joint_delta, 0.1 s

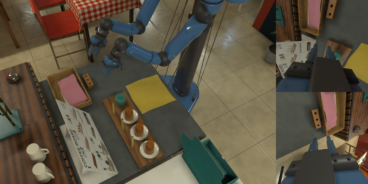R joints -16 29 101 -8 -100 -77, 649 -84 1008, 50 0 -87, 87 0 50, 32. L joints -13 28 102 -6 -101 -80, 648 111 1008, 50 0 -87, -87 0 -50, 32. Torso joints 667. Base. Camera 949 1028 2130, -30 -51 -81, -88 47 3

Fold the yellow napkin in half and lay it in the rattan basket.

R473457572487453516500 L504446586503459494503 B500500500
